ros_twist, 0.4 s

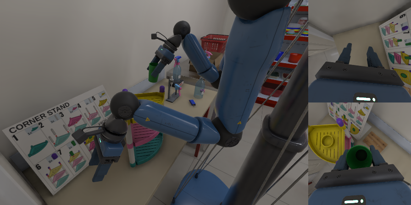R 444 40 1198, 41 45 -79, 78 -63 5, 60. L 345 485 1054, 23 45 -86, 89 -45 0, 48. Base. Camera 55 606 1460, 47 -70 -54, -83 -56 0

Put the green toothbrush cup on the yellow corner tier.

right_twist: {linear: {x: -0.046, y: 0.229, z: 0.009}, angular: {x: -0.15, y: 0.19, z: 0.47}}
right_gripper: {position: 0.058}
left_twist: {linear: {x: 0.000, y: 0.000, z: 0.000}, angular: {x: 0.00, y: 0.00, z: 0.00}}
left_gripper: {position: 0.048}
cmd_vel: {linear: {x: 0.000, y: 0.000}, angular: {z: 0.000}}
